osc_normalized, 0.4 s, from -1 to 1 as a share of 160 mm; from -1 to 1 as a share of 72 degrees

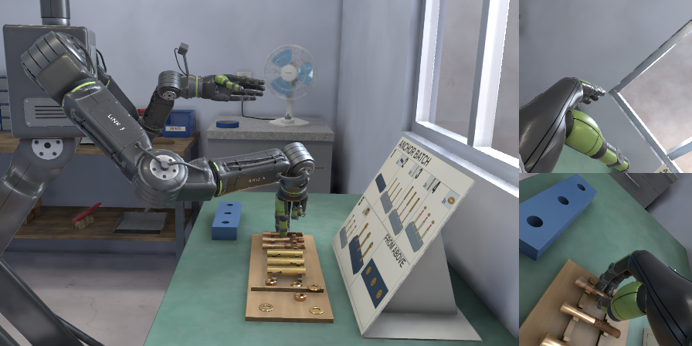R 528 -200 27, -2 1 -100, 25 97 0, 6, tips 15 37 124, 24 58 125, 6 58 126, -9 40 59, -21 40 54. L 505 74 355, 73 -67 -10, -68 -73 -5, 96, tips 15 12 123, 21 -106 124, 4 -106 125, -13 -107 122, -28 -104 102. Base. Camera 186 -1312 441, 24 94 -23, 97 -24 2

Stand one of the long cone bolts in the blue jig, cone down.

[0.000, 0.002, 0.015, 0.000, 0.000, 0.000, 1.00, 0.000, 0.000, 0.000, 0.000, 0.000, 0.000, 0.000, 0.000, 0.000, -0.005, 0.010, -0.019, -0.001, 0.008, -0.013, 0.000, 0.000, 0.000, 0.000, 0.000, 0.000, -1.00, 0.000, 0.000, 0.000, 0.000, 0.000, 0.000, 0.000, 0.000, 0.000, 0.000, 0.000, 0.000, 0.000, 0.000, 0.000, 0.000, 0.000, 0.000]
